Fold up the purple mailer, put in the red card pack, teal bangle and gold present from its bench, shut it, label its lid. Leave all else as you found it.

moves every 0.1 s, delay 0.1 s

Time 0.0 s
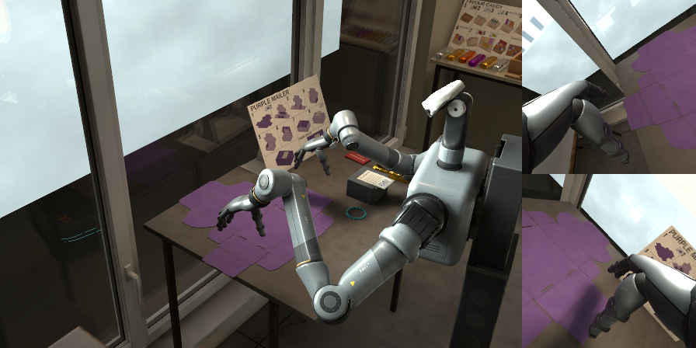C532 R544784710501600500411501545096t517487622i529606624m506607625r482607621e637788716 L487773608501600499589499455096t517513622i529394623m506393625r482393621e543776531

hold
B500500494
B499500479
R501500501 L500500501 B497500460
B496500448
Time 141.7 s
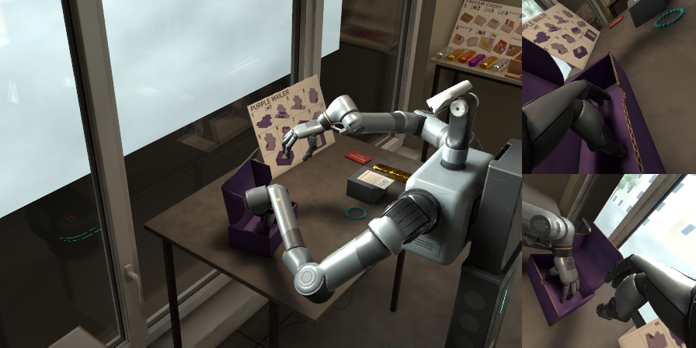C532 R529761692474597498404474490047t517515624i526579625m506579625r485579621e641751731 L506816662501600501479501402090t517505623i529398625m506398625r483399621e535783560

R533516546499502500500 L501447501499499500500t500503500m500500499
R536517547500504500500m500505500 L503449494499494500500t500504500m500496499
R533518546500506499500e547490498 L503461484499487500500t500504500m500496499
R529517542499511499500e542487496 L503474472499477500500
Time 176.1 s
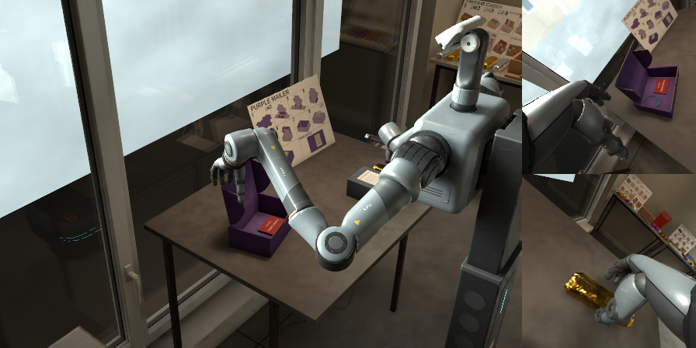C532 R627811753501600500559500581062t517508624i527587625m506587624r484589621e688714724 L479741610501600498542497409093t516508623i529398625m506399625r483399621e542729529

hold
hold
R500500500
hold
Rt500501500i500499500m500498500r500498500
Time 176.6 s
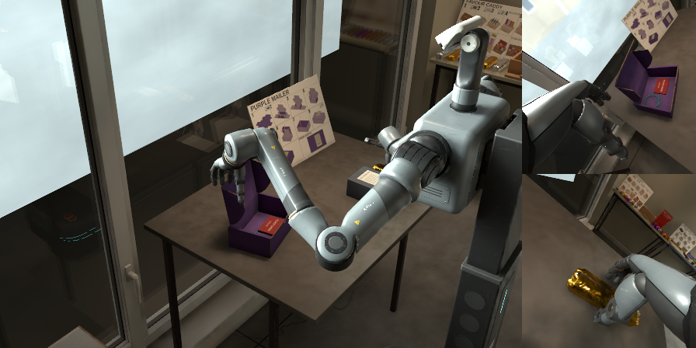C532 R627814753501600500559500581066t517505624i527588625m506588624r484589621e687716724 L479741610501600498542497409093t516508623i529398625m506399625r483399621e542729529

Rt500504500i500496500m500495500r500495500
Rr500495500
Rt500504500i500496500m500495500r500495500
Rt500504500i500496500m500495500r500495500
Ri500495500m500495500r500495500
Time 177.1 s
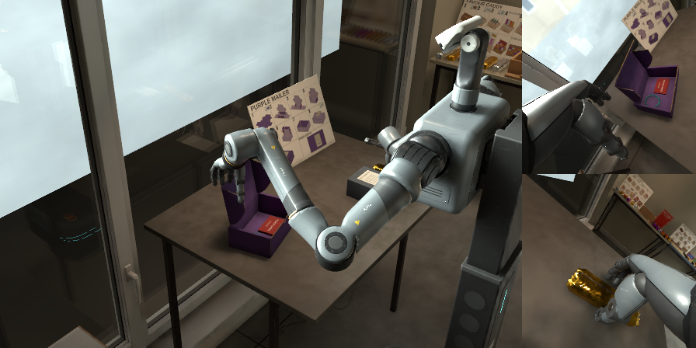C532 R627814753501600500559500581058t517509624i527584625m506583624r484583621e687716724 L479741610502600498542497409093t516508623i529398625m506399625r483399621e542729529

Rt500504500i500495500m500495500r500495500
Rt500504500i500495500m500495500r500495500
Rt500504500i500495500m500495500r500495500
Rt500504500i500495500m500495500r500495500
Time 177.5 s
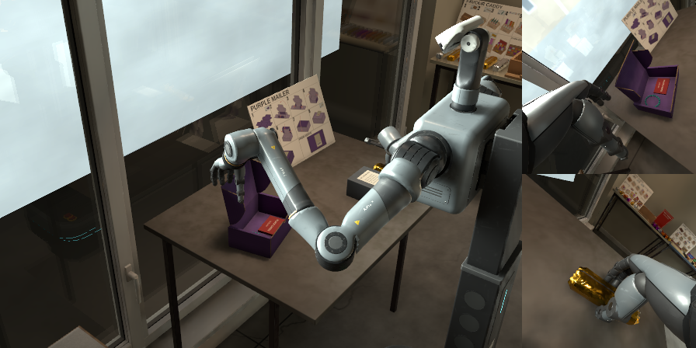C532 R627814753501600500559500581048t517513624i526578625m506577624r485577621e687716724 L479741610502600498542497409093t516508623i529398625m506399625r483399621e542729529

Rt500499500i499494500m500498500r500495500
Ri499494500m500501500r500500501
Rt500504500i500499500m500499500r500499500
Rt500512499i500497499m500497499r500498499
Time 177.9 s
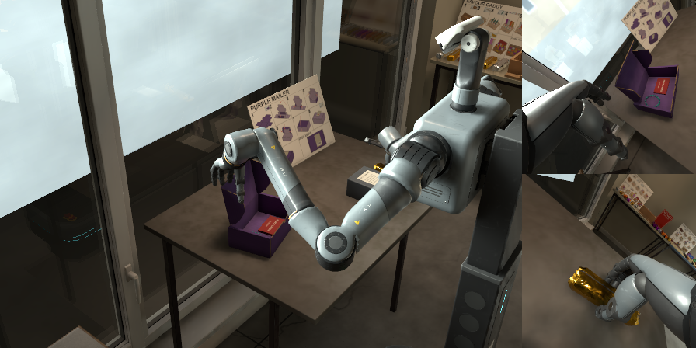C532 R627814753501600500559500581045t517512624i526572625m506574625r485573621e687716724 L479741610501600498542497409093t516508623i529398625m506399625r483399621e542729529

Rt501518497i500495498m500495499r500497499
Rt501517497i499492498
Rt501517497i499490498m500494499
hold
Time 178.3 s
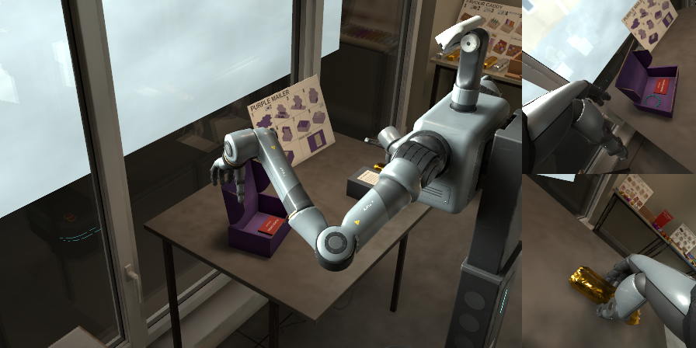C532 R627814753501600500559500581040t518516623i526573625m506573624r485573621e687716724 L479741610502600498542497409093t516508623i529398625m506399625r483399621e542729529

hold
R500495500
R500490500
R501485500
R500480499500499500500
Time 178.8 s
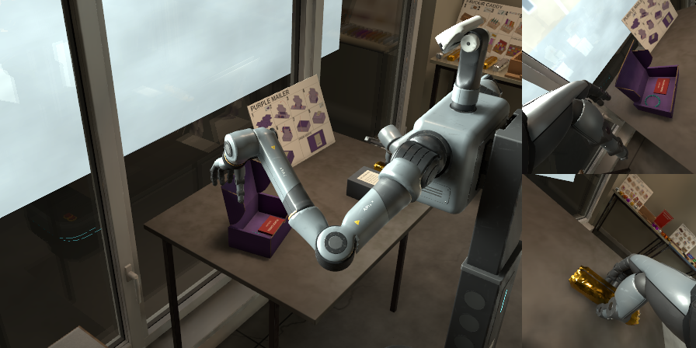C532 R627812753501600500559500581040t517516623i526573625m506573625r485573621e687715724 L479741610502600498542497409093t516508623i529398625m506399625r483399621e542729529

R497469497500497500500e505476503
R492459493500492500500
R480459485500482500500
R469466475500473500500
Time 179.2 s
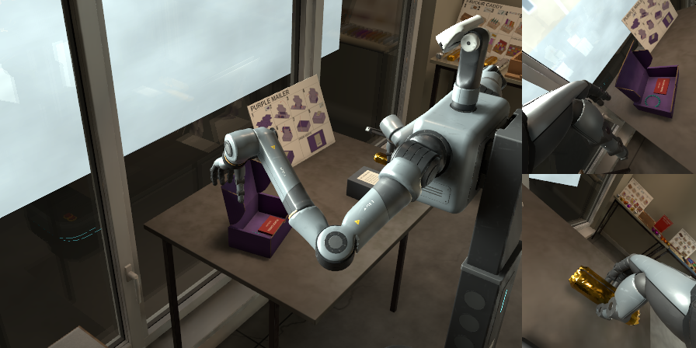C532 R625799752500600500554500584040t517516623i526573625m506573625r485573621e690706725 L479741610501600498542497409093t516508623i529398625m506399625r483399621e542729529

R464473469500468499500
R462478467500466499500
R460481463499466500500
R459483459499466500500
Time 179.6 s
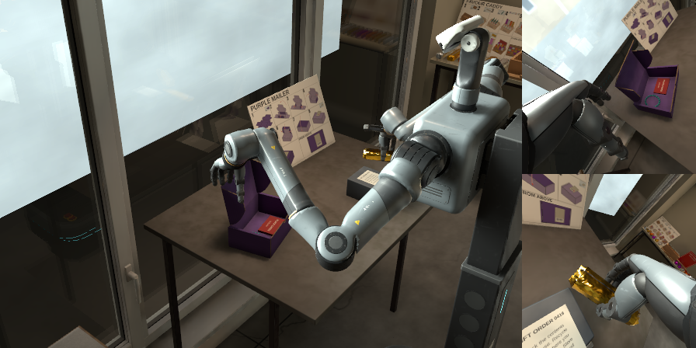C532 R611786740501600501512499599040t517516623i526573625m506573625r485573621e690702725 L479741610502600498542497409093t516508623i529398625m506399625r483399621e542729529

R458485457500466500500e487508505
R458488456500467500500
R458491456499469500500
R459493457499470500500
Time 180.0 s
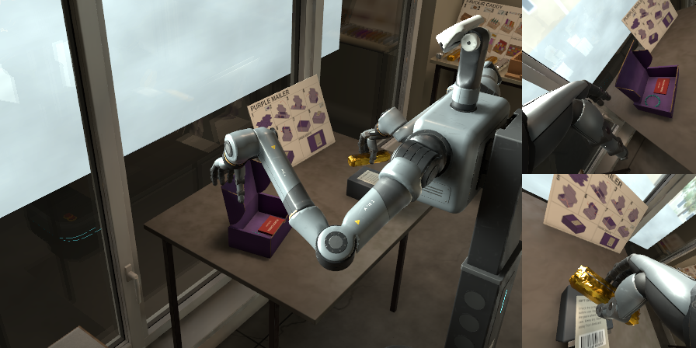C532 R593780721501600501462500593040t517516623i526573625m506573625r485573621e684706727 L480741610501600498542497409093t516508623i529398625m506399625r483399621e542729529

R457495456499470501500e471518505
R455497455499471501500
R453499456500473500500
R452500457500475500500
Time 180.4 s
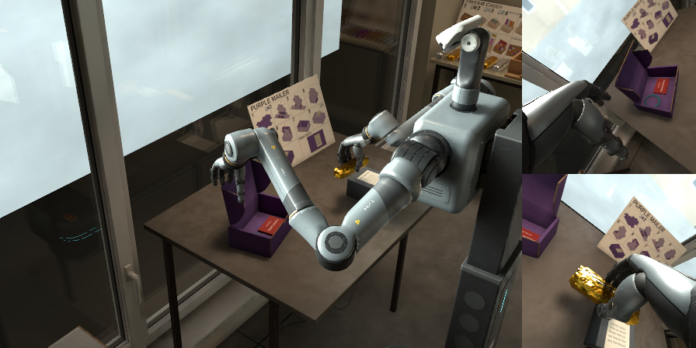C532 R574777702500600500426500567040t517516623i526573625m506573625r485573621e672715729 L480741610501600498542497409093t516508623i529398625m506399625r483399621e542729529

R452502459499481500500e449518496
R451504461499488500500e445518491
R449506463e442520484
R448507464499499501500e442518478
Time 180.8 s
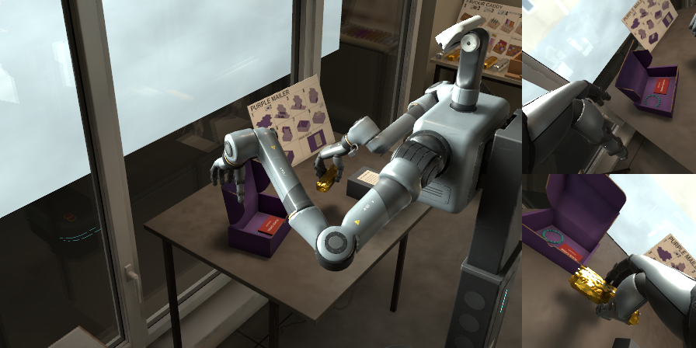C532 R554778684501600501410501543040t517516623i526573625m506573625r485573621e650724727 L479741610501600498542497409093t516508623i529398625m506399625r483399621e542729529

R447509467e444513474
R446510470e446509470
R445512473t500516497e449506467
R445513475e453503464
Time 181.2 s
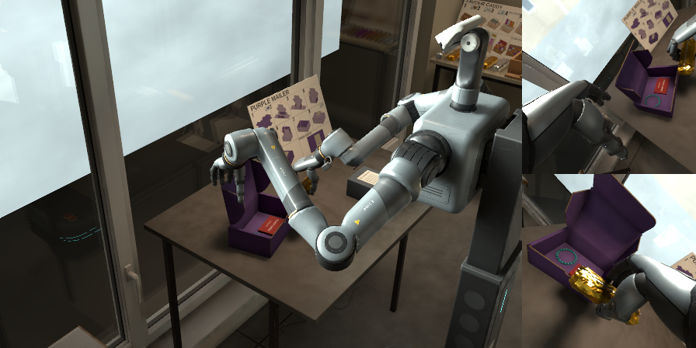C532 R531782670501600500409501541040t517516623i526573625m506573625r485573621e625729716 L479741610501600498542497409093t516508623i529398625m506399625r483399621e542729529

R450511479500501501500
R459510484
R471508489
R482504494
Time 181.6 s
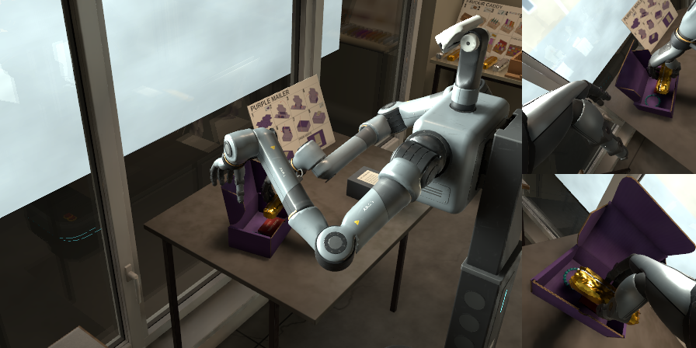C532 R510787660501600501409501541040t517516623i526572624m506573625r485573621e607730701 L479741610502600498542497409093t516508623i529398625m506399625r483399621e542729529

R492502499
hold
L501500501
hold
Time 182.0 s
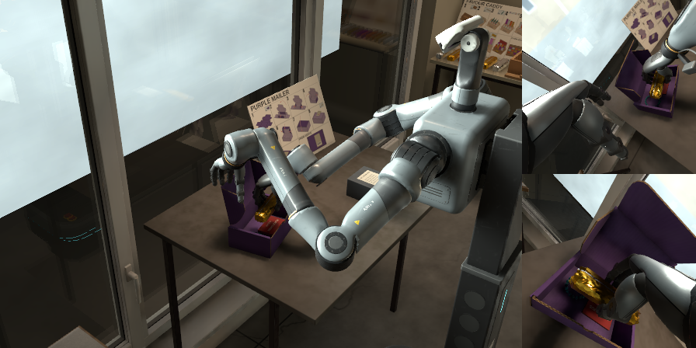C532 R505788658501600500409500542040t517516623i526572624m506573625r485573621e604730696 L479741610501600498542497409093t516508623i529398625m506399625r483399621e542729529

R499501500 L500500499
R492508503
R486516506500500501500
R488524505
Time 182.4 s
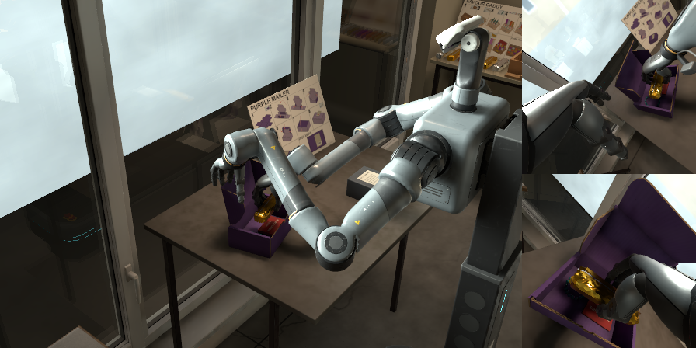C532 R504790659500600500409500542040t517516623i526572624m506573625r485573621e604730695 L480741610501600498542497409093t516508623i529398625m506399625r483399621e542729529

R494528502
R499530501e499507489
R501530501e499507490
R501525501
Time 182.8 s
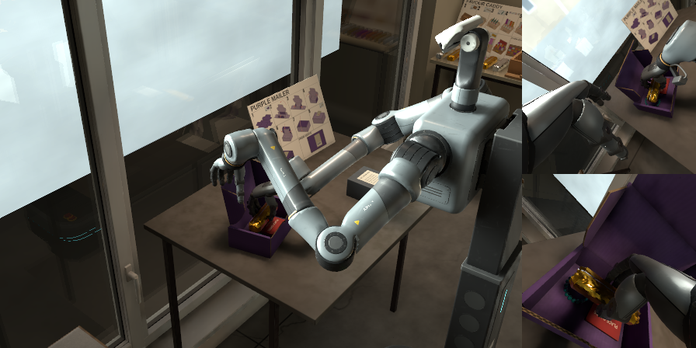C532 R500801660500600500409500542040t517516623i526572624m506573625r485573621e602733690 L479741610502600498542497409093t516508623i529398625m506399625r483399621e542729529

R500518501
R499512500
R500508500
R501504500
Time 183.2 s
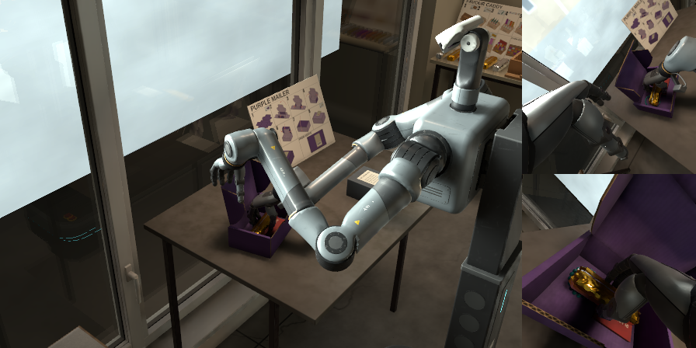C532 R500810660500600500409500542040t517516623i526572624m506573625r485573621e602736686 L479741610502600498542497409093t516508623i529398625m506399625r483399621e542729529

hold
hold
hold
Rt501512499i500493499m500495499r500498500
Rt500504500i500498500m500498500r500499500
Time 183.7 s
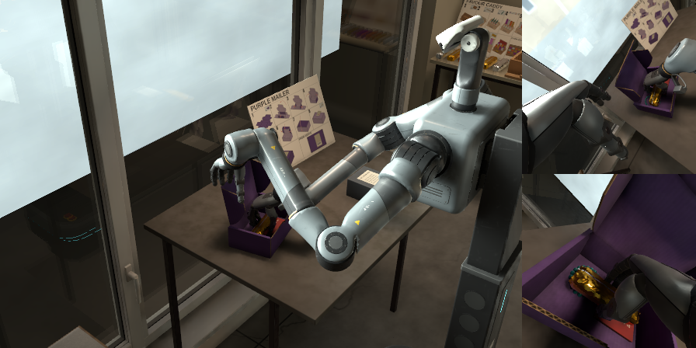C532 R500811660500600500409500542040t517516623i526572625m506572625r485573621e602736686 L479741610501600498542497409093t516508623i529398625m506399625r483399621e542729529

Rt500499500i500501500m500501500r500501500
Rt500499500i500501500m500502500
Rt500499500i500502500m500502500r500502500
Rt500498500i500502500m500502500r500503500
Rt500495500i501507500m500507500r499507500
Rt500494500i501508500m500508500r499508500
Rt500497500
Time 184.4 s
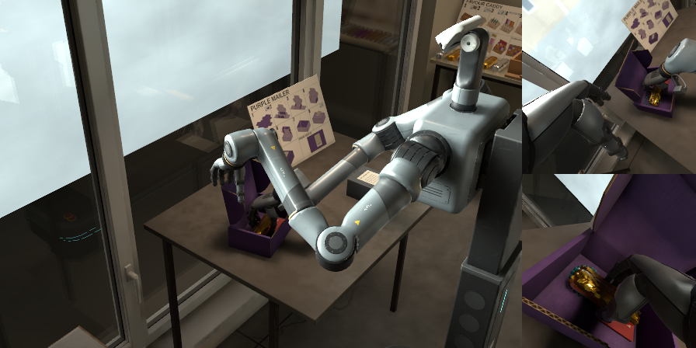C532 R500811660500600500409500542051t517511624i526578625m506579625r485579621e602736686 L479741610502600498542497409093t516508623i529398625m506399625r483399621e542729529

Rt500501500
R500499500t500502500
R500493500
R500484500
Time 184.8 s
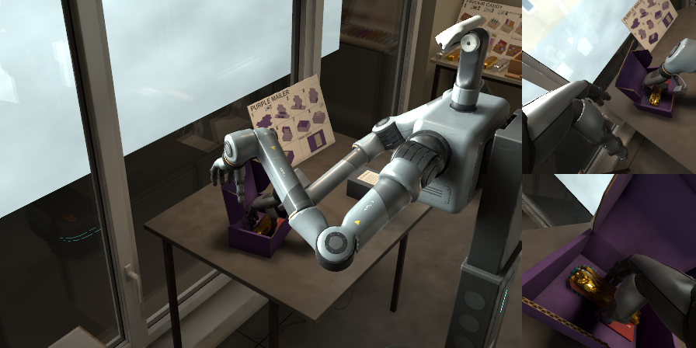C532 R500811660500600500409500542056t517510624i527583625m506583625r484583621e602736686 L479741610502600498542497409093t516508623i529398625m506399625r483399621e542729529

R502468499
R506454499e502485523
R518454499500498500500
R532463501500496500500
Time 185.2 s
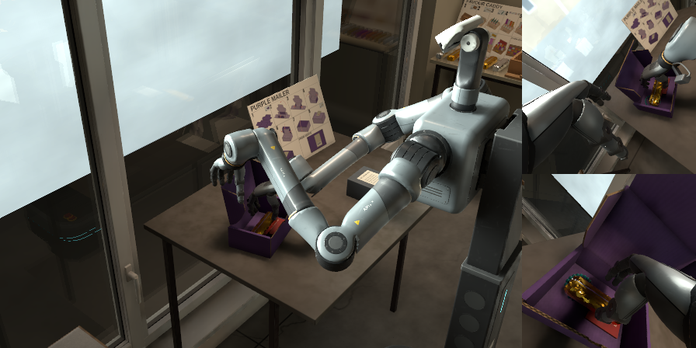C532 R502795660499600500409499542056t517510624i527583625m506583625r484583621e603732692 L479741610502600498542497409093t516508623i529398625m506399625r483399621e542729529

R546477509500493500500 L501499501
R554485518500489500500e544496546 L501499502
R551489529500485500500e549488547
R542490538500481500500e550480544
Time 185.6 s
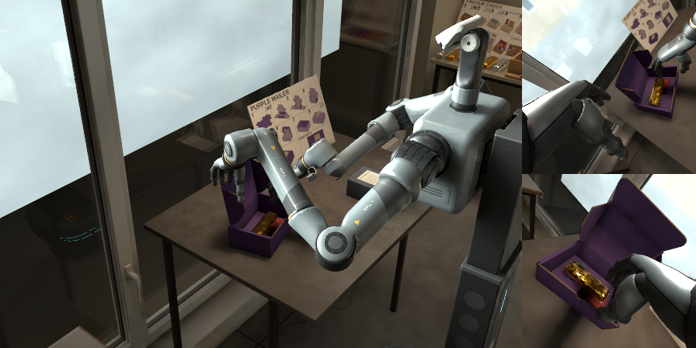C532 R521786665497600500405498530056t517510624i527583625m506583625r484583621e617731709 L479741610502600498542497409093t516508623i529398625m506399625r483399621e542729529

R528492549500479500500e547473538
R516493555500479501500e540468530 L500500499
R511496553500482501500e532468522
R511500545500486501500
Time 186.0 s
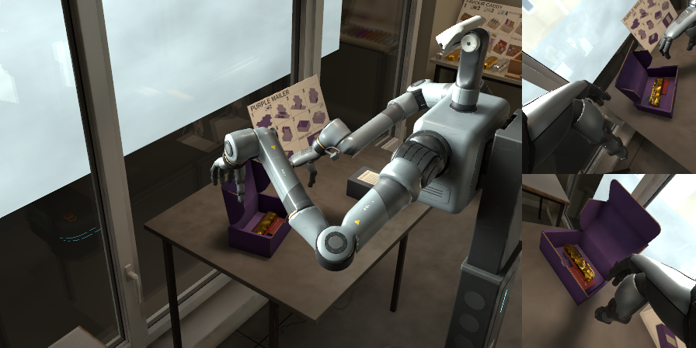C532 R532782686495600500400495500056t517510624i527583625m506583625r484583621e636720726 L480741610502600498542497409093t516508623i529398625m506399625r483399621e542729529

R509501532500491501500
R506500520500495501500
R503500509
hold
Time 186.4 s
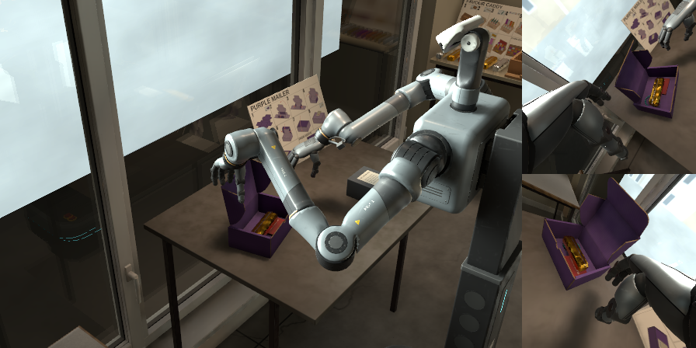C532 R535783698494600499401494488056t517510624i527583625m506583625r484583621e644712730 L480741610501600498542497409093t516508623i529398625m506399625r483399621e542729529

hold
hold
hold
L500499500
Re499500501 Le498501500
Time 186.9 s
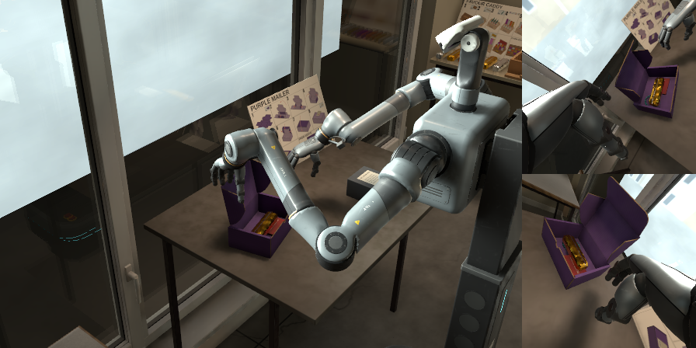C532 R535783698494600499401494488056t517510624i527583625m506583625r484583621e644712730 L480741610502600498542497409093t516508623i529398625m506399625r483399621e542729529

hold
Re500503502 Le497506501
R501498500e501504502 Le495508503
Re502506502 Le495509503
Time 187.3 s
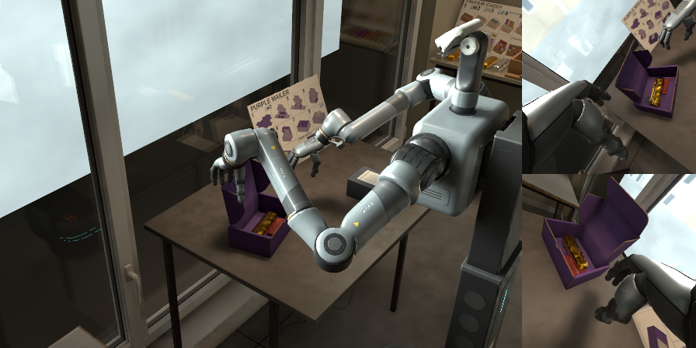C532 R535783698494600499401494488056t517510624i527583625m506583625r484583621e644712731 L480741610501600498542497409093t516508623i529398625m506399625r483399621e541730529

Re501506502 L500498500e494508502
Re500507502 Le494509502
R499499500e500507502 Le493510503
Re500508502 Le493511503
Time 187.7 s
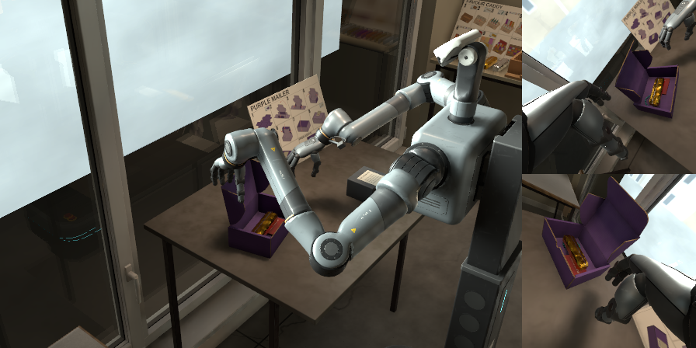C532 R535783698494600499401494488056t517510624i527583625m506583625r484583621e645715732 L479741610501600498542497409093t516508623i529398625m506399625r483399621e539734530

Re501509502 L501499500e493512503
Re501509502 Le493511504
Re501508501 Le493510504
Re501509501 Le493510503
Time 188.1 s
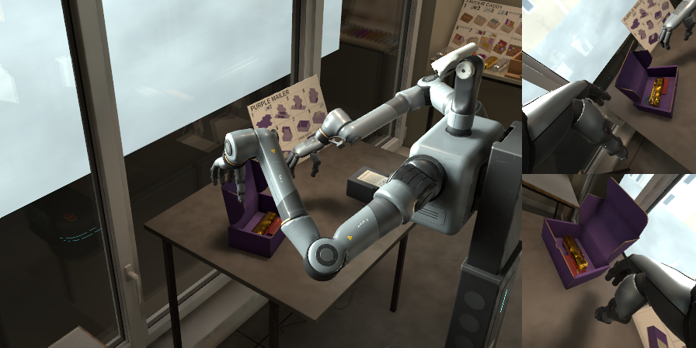C532 R535783698494600499401494488056t517510624i527583625m506583625r484583621e645719732 L480741610501600497542497409093t516508623i529398625m506399625r483399621e536739532

R500499499e501510501 Le493511504
Re501510501 Le493511504
Re501510501 Le493510504
Re501511500 L501500500e493510504
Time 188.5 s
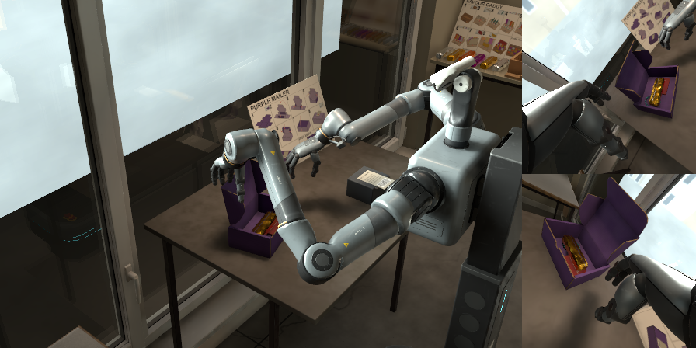C532 R535783698494600499401494488056t517510624i527583625m506583625r484583621e646723733 L479741610501600497542497409093t516508623i529398625m506399625r483399621e533744533

Re501510500 Le494509504
R501500500e501508500 Le495508504
Re500507500 L500500500e496507504
Re500507500 Le497506503
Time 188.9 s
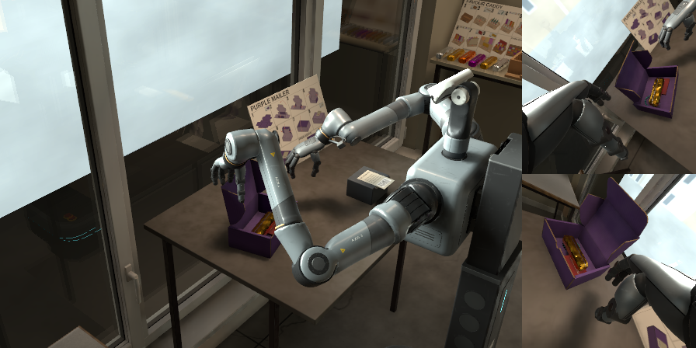C532 R535783698494600499401494488056t517510624i527583625m506583625r484583621e647727733 L479741610501600497542497409093t516508623i529398625m506399625r483399621e531748535

R500501500e500506500 Le497505502
Re501504500 L501501500
hold
hold
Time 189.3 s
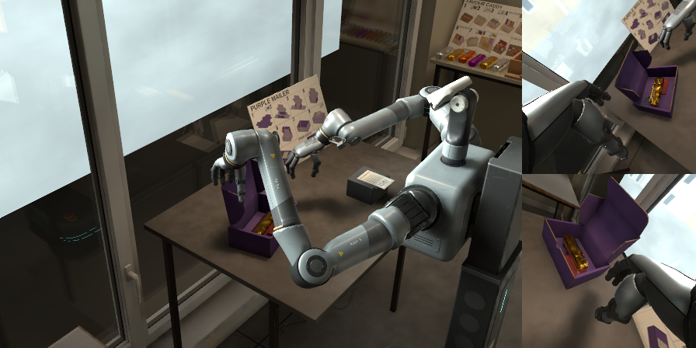C532 R535783698494600499401494488056t517510624i527583625m506583625r484583621e647730733 L480741610501600497542497409093t516508623i529398625m506399625r483399621e529750536

hold
hold
hold
R503505497498493504500t500497500i500503500m500503500r500503500 L508500512500494500500t500494501i500504500m500504500r500505500
R508510494497486509500 L518500525500488500500t500489501i499510500m500510500r501511500
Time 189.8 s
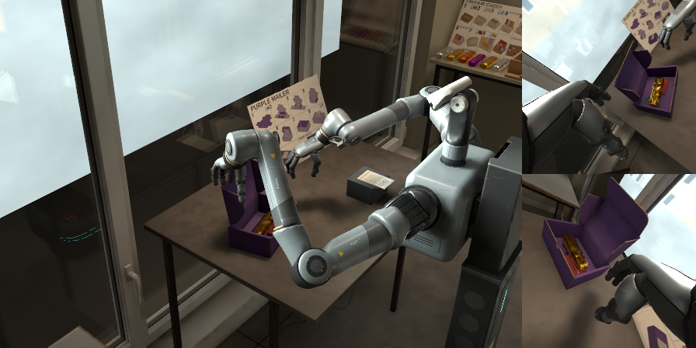C532 R535783698494600499401494488056t517510624i527583625m506583625r484583621e647730733 L480741610501600497542497409093t516508623i529398625m506399625r483399621e529750536

R513514493495481514500r500503500 L528500537500484500500t500488500i499510500m500511500r501512500
R515517491493478516500 L533500544500480500500t500491499i499509499m500511499r501512500
R511518490494479516500 L535501547500478500500t500492499i499510499m500511499r501512500
R505517490495483513500 L534501547500478499500t500490500i499510500m500512500r501510500e485483528
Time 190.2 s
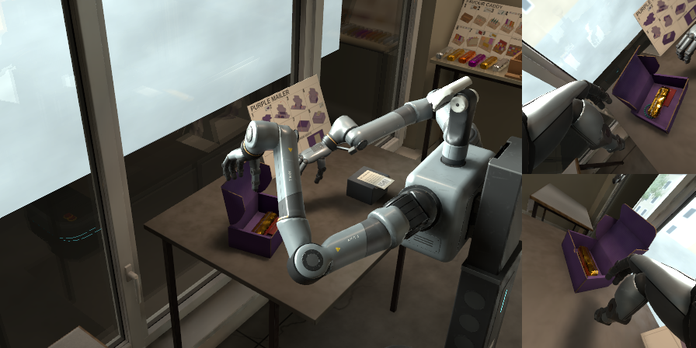C532 R539788694478597489410475464062t517508624i527586625m506586625r484586621e656733733 L490741624502600497562497422069t517495624i527410625m506410625r484412621e527748540

R498515489496488509500 L533501546501478499500t500495500i500502500m500501500r500503500e485478531
R493513489498493506500 L531501546501478500500t501482499i499508500m500504500r500503500e486472535
R490512489 L520502543501482500500t500499500i500504500m500503500e489472534
R490511490500499500500 L504503539501486501500t500497500m500503500e493474531
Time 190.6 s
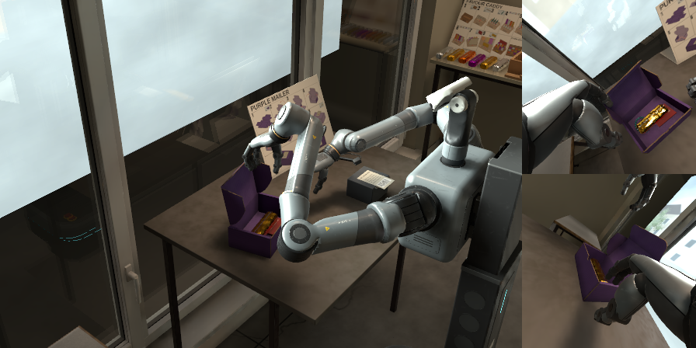C532 R539795689467592478423460450062t517508624i527586625m506586625r484586621e656738733 L504741644502600498584497446050t517485624i527418625m506418624r484420621e520738553

R493506494500499500500 L481506534502491502500t500504500m500502500e496482524
R497502498 L463507530503496502500e497495519
L453508528503499503500e498502521
L451508527502500504500t500501500
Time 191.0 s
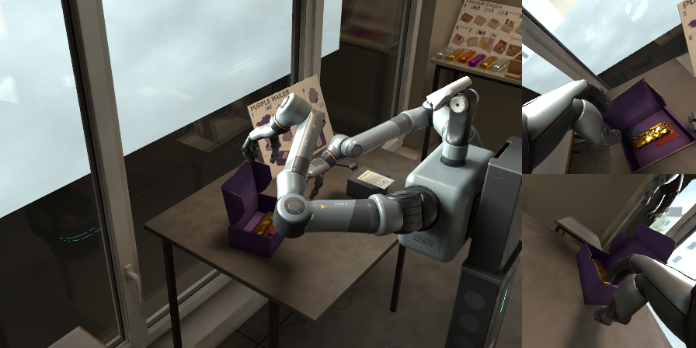C532 R536798686467591477424460449062t517508624i527586625m506586625r484586621e652740733 L498743660500600499591500459045t517483624i526422625m506422624r485422621e518731565

L455508523502501503500
L462506520502501503500
L473505514e499508515
R501500500 L483503508502500502500
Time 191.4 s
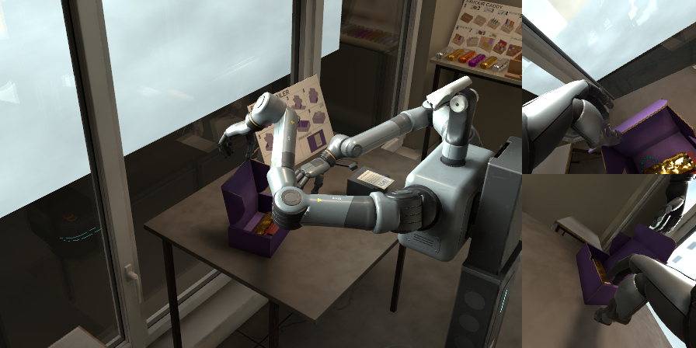C532 R536797686466591477424459449062t517508624i527586625m506586625r484586621e652740733 L480746670496600501591504459045t517484624i526422625m506422624r485422621e518732575

L491502503
R500499499 L497501499
hold
hold
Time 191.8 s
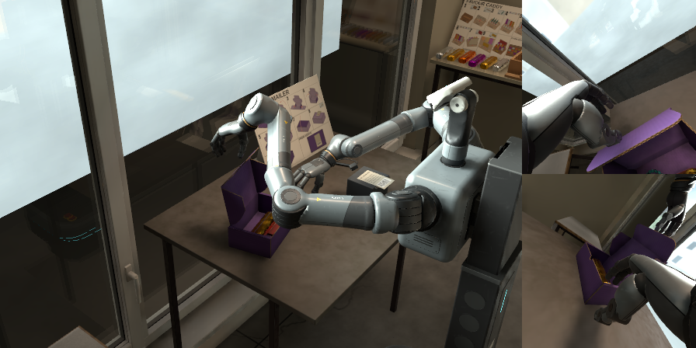C532 R536797686466591477424459449062t517508624i527586625m506586625r484586621e653740733 L475747673495600502591506459045t517484624i526422625m506422624r485422621e518733577

R500503500 L507505498
R500506500 L515510495
R500508499 L519509492500500501500
R500507499 L519505490
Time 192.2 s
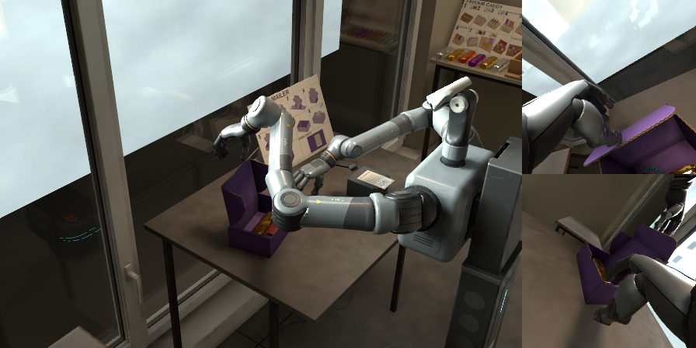C532 R536799686467591477424459449062t517508624i527586625m506586625r484586621e652741733 L478749672494600503591506459045t517484624i526422625m506422624r485422621e517735575

R501507500 L520505491501500502500
R501506500 L520505491501500502500
R500505500 L519506491500500501500
L517507492500500501500
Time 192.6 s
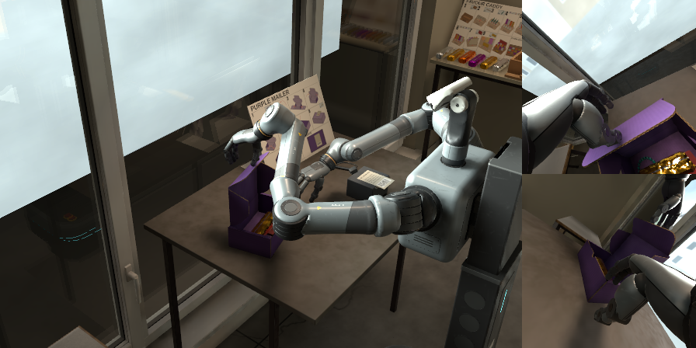C532 R536801686466591477424459449062t517508624i527586625m506587624r484586621e652742733 L487751668491600504591510459045t517484623i526422625m506422624r485422621e518737569

L515509494t499501500
L512509495
L510510495499500499500t500502500
L509510496499500498500
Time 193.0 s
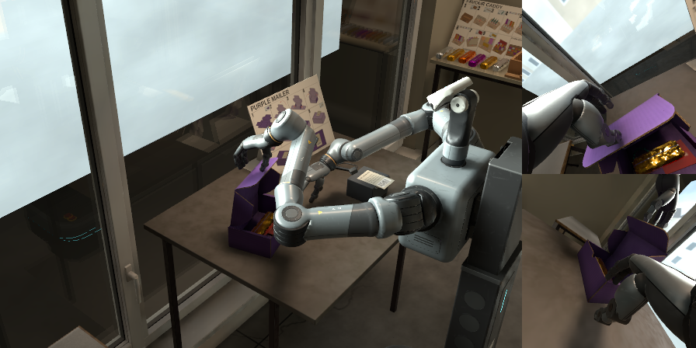C532 R536801686465591477425458449062t517508624i527586625m506587624r484586621e652742733 L494754665490599505591511459045t517484623i526422625m506422624r485422621e518739565

R500504500 L506512497499500497500e501501494
L504512498499500497500
Rm500499501 L502513499498500497500
L501513500498500497500
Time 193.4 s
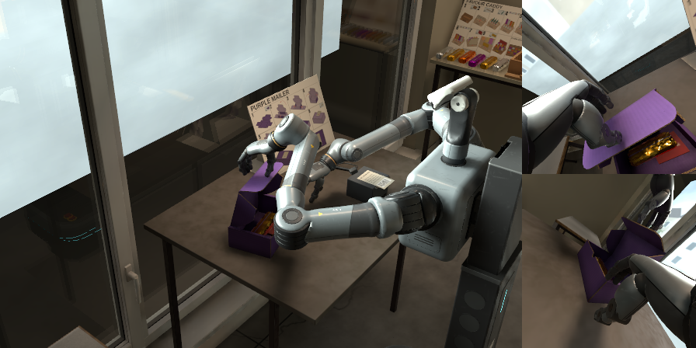C532 R536801686465591477425458449062t517508624i527586625m506587624r484586621e652742733 L497758663493600503591508459046t517485623i526422625m506422624r485422621e518740563

L499513500498500496500
Rm500498501 L498513501498500495500
L496514502497500493500
L495514502496500492500t500499500
